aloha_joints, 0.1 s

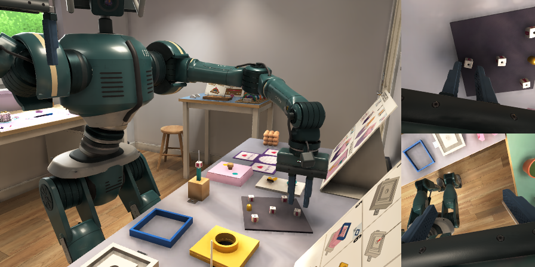R joints 22 128 11 121 -41 98 -149, 254 -330 1195, 0 0 -100, 0 -100 0, 110. L joints 85 20 -98 64 -90 78 -35, 573 128 864, 1 -1 -100, -98 -19 -1, 24. Torso joints 385. Base. Camera 780 -523 1199, -59 76 -26, 79 62 0
[1.478, 0.358, -1.713, 1.117, -1.573, 1.366, -0.617, 0.21, 0.389, 2.227, 0.195, 2.120, -0.711, 1.715, -2.595, 1.00, 0.385, 0.000, 0.000, 0.000]

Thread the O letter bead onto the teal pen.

[1.468, 0.354, -1.716, 1.110, -1.577, 1.356, -0.611, 0.21, 0.388, 2.227, 0.196, 2.120, -0.711, 1.715, -2.595, 1.00, 0.385, 0.000, 0.000, 0.000]
